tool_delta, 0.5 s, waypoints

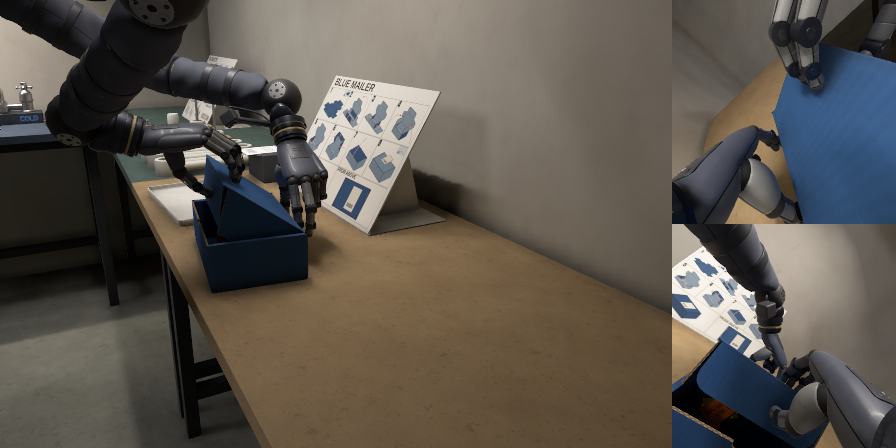R -184 226 809, 49 85 18, 80 -52 30, 34, tips 15 24 124, 21 72 125, 4 74 125, -13 70 122, -27 73 109. L -71 310 869, 0 100 0, -39 0 92, 89, tips 15 5 124, 23 -99 126, 7 -99 125, -10 -40 66, -21 -39 60. Base. Camera 1170, 0 34 94, 100 -1 0

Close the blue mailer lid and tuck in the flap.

R499475519479500500502t500499500i500501500m500500500r500499500l500499500 L500500501500500500499t500500500i501500499m500500500r499500500l501500500 B500500500
